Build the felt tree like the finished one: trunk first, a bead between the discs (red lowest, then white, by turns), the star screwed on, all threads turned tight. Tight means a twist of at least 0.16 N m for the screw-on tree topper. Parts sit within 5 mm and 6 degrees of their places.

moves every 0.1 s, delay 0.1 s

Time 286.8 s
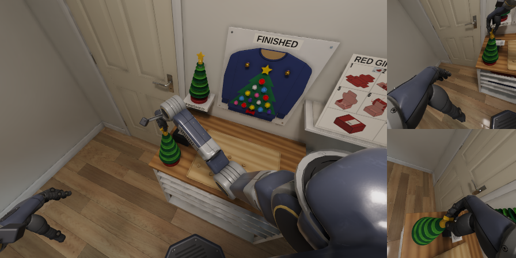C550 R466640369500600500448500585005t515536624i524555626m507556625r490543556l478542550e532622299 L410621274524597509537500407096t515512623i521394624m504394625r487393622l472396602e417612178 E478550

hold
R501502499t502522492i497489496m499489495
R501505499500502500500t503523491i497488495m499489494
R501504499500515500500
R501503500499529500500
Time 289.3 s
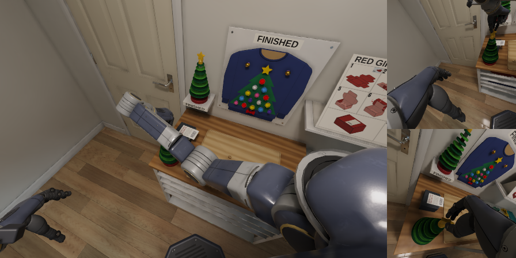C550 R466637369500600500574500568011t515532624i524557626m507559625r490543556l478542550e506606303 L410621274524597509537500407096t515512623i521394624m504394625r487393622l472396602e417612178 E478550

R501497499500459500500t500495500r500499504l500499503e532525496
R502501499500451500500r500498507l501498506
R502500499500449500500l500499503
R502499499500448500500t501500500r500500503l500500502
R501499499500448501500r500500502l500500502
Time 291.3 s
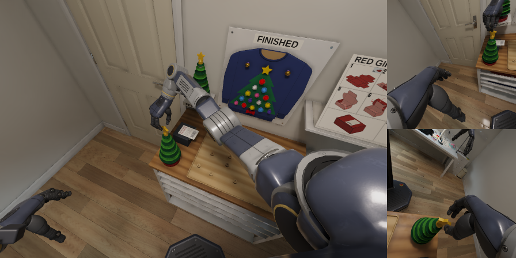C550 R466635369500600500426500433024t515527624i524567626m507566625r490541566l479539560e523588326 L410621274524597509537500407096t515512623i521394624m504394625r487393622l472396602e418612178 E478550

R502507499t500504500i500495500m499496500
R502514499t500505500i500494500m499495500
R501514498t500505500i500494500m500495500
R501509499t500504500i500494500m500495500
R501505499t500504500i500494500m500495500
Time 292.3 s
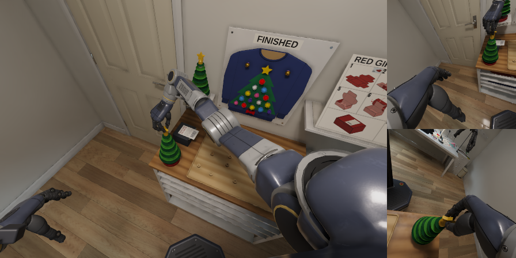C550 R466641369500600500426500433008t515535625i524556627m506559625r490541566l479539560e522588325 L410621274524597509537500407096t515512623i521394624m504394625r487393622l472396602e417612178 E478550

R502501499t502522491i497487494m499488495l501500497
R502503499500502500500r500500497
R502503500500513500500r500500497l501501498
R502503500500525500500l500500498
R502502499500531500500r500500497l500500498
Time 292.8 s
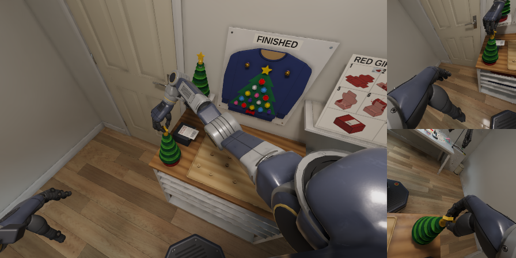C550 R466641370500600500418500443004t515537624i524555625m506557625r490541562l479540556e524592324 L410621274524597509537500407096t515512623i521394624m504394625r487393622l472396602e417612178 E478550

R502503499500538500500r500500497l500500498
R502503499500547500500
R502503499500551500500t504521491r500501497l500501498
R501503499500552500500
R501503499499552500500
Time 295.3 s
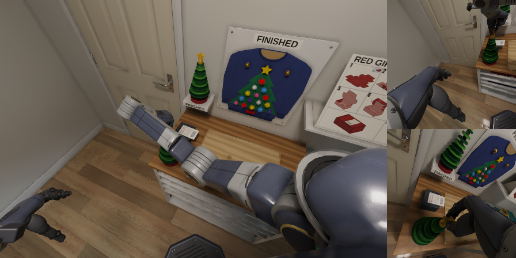C550 R466641370501600500574500567007t514535624i523556625m506558626r489543556l478542551e506607303 L410621274524597509537500407096t515512623i521394624m504394625r487393622l472396602e417612178 E478550

R501488499t501497500i500504500m500504500
R502483498t501493500i500510500m500507500r500499502l500499501
R502486499500485501500t501495500i500508500r500500504l500500503
R501493500500464501500m501504500r500499504l500499503
R503499499500452500500r500498506l501497504e537528494
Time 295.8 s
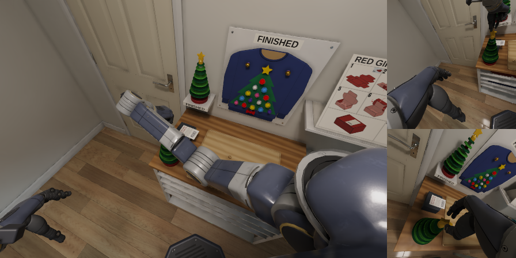C550 R466635370500600500561500579023t515528624i523565626m506566626r490542559l478541553e508607304 L410621274524597509537500407096t515512623i521394624m504394625r487393622l472396602e418612178 E478550

R503500499500449500500l501498504
R502500499500448500500r500499505
R501500499500448500500r500500502
R500500499500449500500r500500502l501500502
R501500499500449500500
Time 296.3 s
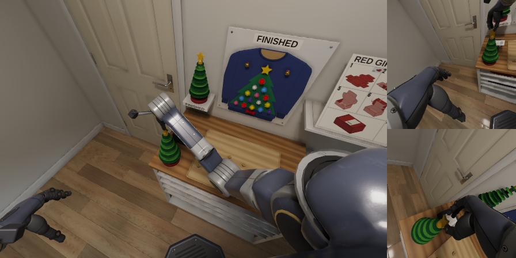C550 R466635369500600500460500592024t515528624i523566626m507567626r490540565l478539558e529620300 L410621274524597509537500407096t515512623i521394624m504394625r487393622l472396602e417612178 E478550

R502500500500449500500
R502500500499449501500
R501499500499448501500
R502499500499448501500
R502499500499449500500
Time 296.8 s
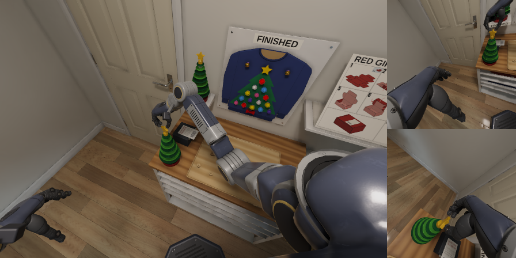C550 R466635369500600500404500527024t515528624i523566626m507567626r490540566l479539559e534616307 L410621274524597509537500407096t515512623i521394624m504394625r487393622l472396602e417612178 E478550

R501499499500449500500
R500499499500453501500
R501499499500460501500
R501499499500465500500
R502499498500477500500
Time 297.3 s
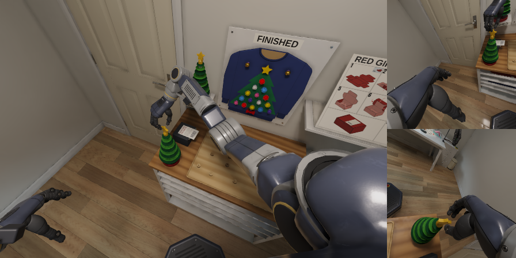C550 R466635369500600500417500444024t515528624i523566626m507567626r490540566l479539559e527596323 L410621274524597509537500407096t515512623i521394624m504394625r487393622l472396602e417612178 E478550

R502499498500491500500
hold
hold
hold
hold
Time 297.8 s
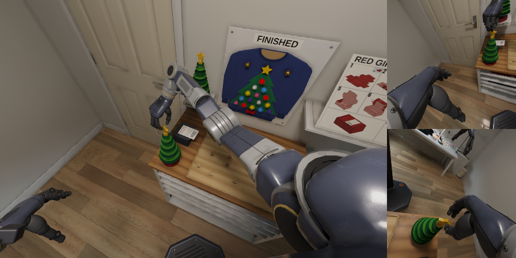C550 R466635369500600500426500433024t515528624i523566626m507567626r490540566l479539559e522588326 L410621274524597509537500407096t515512623i521394624m504394625r487393622l472396602e417612178 E478550

R501507499t500504501i500494500m500494500
R501514499
R501514498t500504500i500494500m500494500
R502509498t500506500i500494500m500494500
R502504499t500506500i500494500m500494500
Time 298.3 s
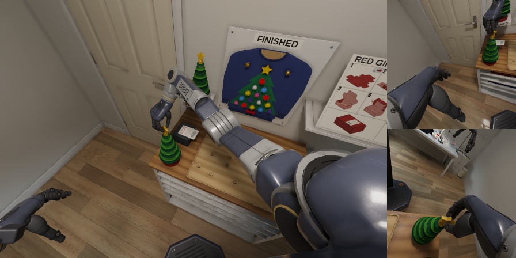C550 R466640369500600500426500433013t515532625i523560626m507560626r490540566l479539559e522588325 L410621274524597509537500407096t515512623i521394624m504394625r487393622l472396602e417612178 E478550

Rt500505500i500494500m500499500
Rt500504500i500498500
Rt501509497i499495498m499493497r500500499
Rt502517493i498491496m499489495r500500497l500500498
R502501499t502523490i497487494m499486493l501500497
R502502499r500500497
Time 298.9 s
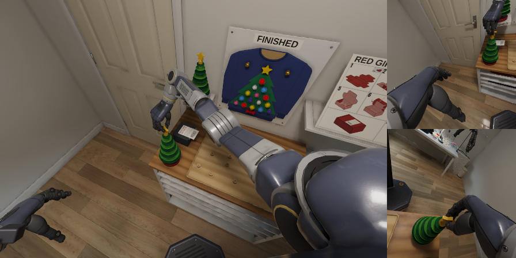C550 R466641369500600500426500433006t515537625i524556626m507558626r490540565l479539559e522588325 L410621274524597509537500407096t515512623i521394624m504394625r487393622l472396602e417612178 E478550

R502503499500502500500i498488495m499487494r500500497l501501497
R502504500500513500500
R502503500500525500500t503522491r500500497l500500498
R502503499500531500500r500501497l500500498
R502504499500538500500
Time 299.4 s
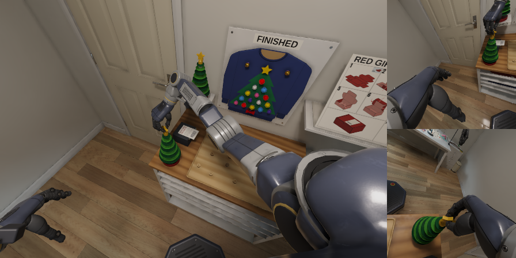C550 R466641370500600500414500448004t515537624i524555625m508558625r490540561l479540555e526597323 L410621274524597509537500407096t515512623i521394624m504394625r487393622l472396602e417612178 E478550

R502504499500546500500i497489496r500501497l500501498
R501503499500551500500
R501503498499552500500
R501504498499552500500r500501499l500501499
R500504498500552500500
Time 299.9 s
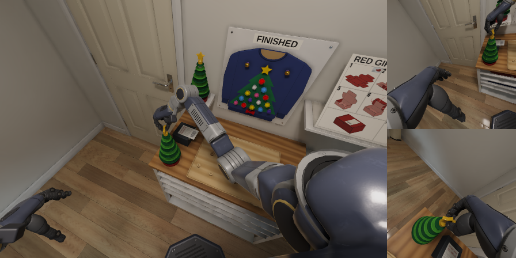C550 R466641370500600500405500531004t514537624i524555625m508557625r490541557l478540552e534617307 L410621274524597509537500407096t515512623i521394624m504394625r487393622l472396602e417612179 E478550

R500503498500552500500
R500503498500552500500t505523491i498490496m498488495r500501499e488504488
R500503498500552500500
R500503499500552500500
R499503499499552499500
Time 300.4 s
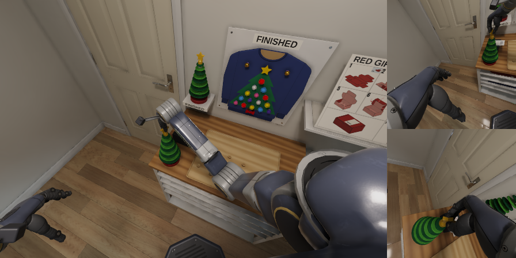C550 R466641370499600500472500596004t514536624i524554625m507557626r490542556l478541551e529622298 L409621274524597509537500407096t515512623i521394624m504394625r487393622l472396602e417612179 E478550

R499503499500552499500
R499503499500553500500
R499503499500552500500
R500503499500536499500
R500503498500515499500
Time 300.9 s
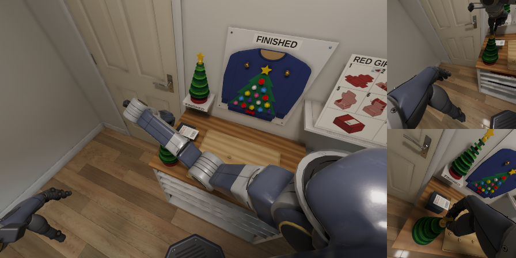C550 R466641370499600500564500577004t514536624i524554625m507557626r490542556l478541551e509610303 L409621274524597510537500407096t515512623i521394624m504394625r487393622l472396602e417612179 E478550

R501503499500504500500
R501503499
hold
hold
R499501500t506521492i498491496m499489495
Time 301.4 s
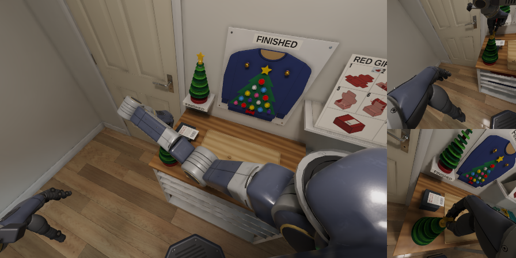C550 R466641370500600500574499567004t514536624i524554625m507557626r490542556l478541551e506607304 L410621274524597510537500407096t515512623i521394624m504394625r487393622l472396602e417612179 E478550

R499499500t503510497i499496498m500495498
R500496499t500499500i500501500m500501500
R500493499t500498500i500501500m500502500
R501486499500500501500t500497500i500502500m500503500
R501481498500496501500t500497500i500504500m500503500
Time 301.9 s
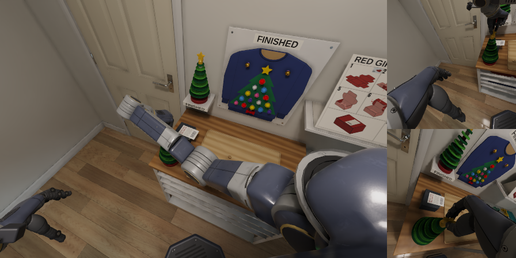C550 R466640369500600500574500567008t514534625i524556626m507559626r490542556l478541551e506606303 L410621274524597509537500407096t515512623i521394624m504394625r487393622l472396602e417612178 E478550

R501487499500478500500t500492500i501511500m500507500r500498502l500499502
R502496499500459500500t501494500i500509500m500506499r500498506l501498505
R503500499500451500500l500499504e538528494
R503500499500449500500
R501500499499449500500r500500502l500500502
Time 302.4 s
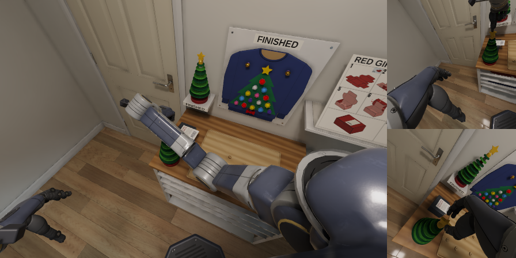C550 R466635370500600500531500595024t515527624i524566625m507566625r490540561l478540555e518615302 L410621274524597509537500407096t515512623i521394624m504394625r487393622l472396602e418612178 E478550

R501500499500449500500r500500502
R501500499500448501500r500500502
R501500499500448501500t500501500r500500502l501500502
R501499500500449500500r500500502
R502500501500449500500r500500502
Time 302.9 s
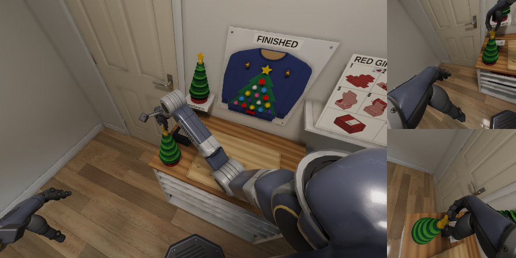C550 R466635369500600500431500572024t515527624i524566625m507567625r490540564l479539558e533619303 L410621274524597509537500407096t515512623i521394624m504394625r487393622l472396602e417612178 E478550

R502500500499449501500l500500501
R502500500499449501500
R502499500500448500500
R501499499500449500500
R500498498500456501500
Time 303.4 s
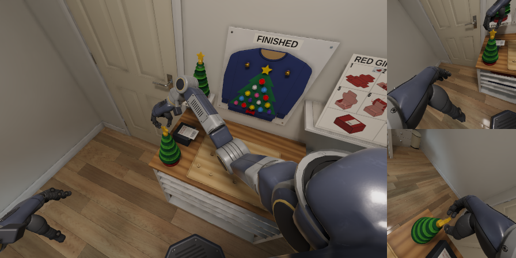C550 R466635370501600500400501492024t515528624i524566625m507567625r490540566l479539559e532608315 L410621274524597509537500407096t515512623i521394624m504394625r487393622l472396602e417612178 E478550

R501498499500464501500
R502499499500468500500
R502499498500479500500
R501500498
hold
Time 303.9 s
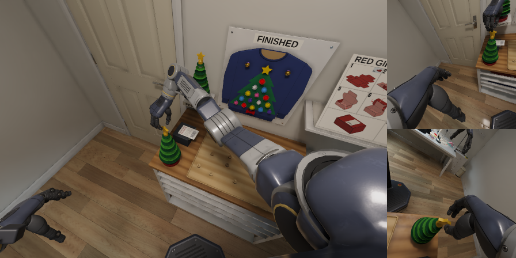C550 R466635369500600500425500433024t515528624i524566625m507567625r490540566l479539559e523588325 L410621274524597509537500407096t515512623i521394624m504394625r487393622l472396602e417612178 E478550

hold
hold
hold
R502507499t500505500i500495500m499495500
R502514499
